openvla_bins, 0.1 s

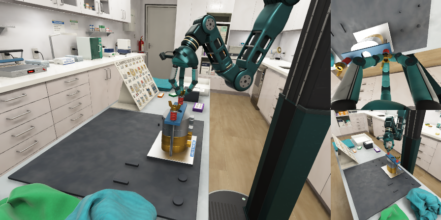R 62 -72 685, -6 93 35, 85 -14 52, 12, tips 0 -15 152, 13 8 152, -11 6 151. Base. Camera 1287, 5 -92 -38

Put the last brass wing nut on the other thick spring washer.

128 128 128 128 128 128 48 128 128 128 128 128 128 128 128 128 128 128 128
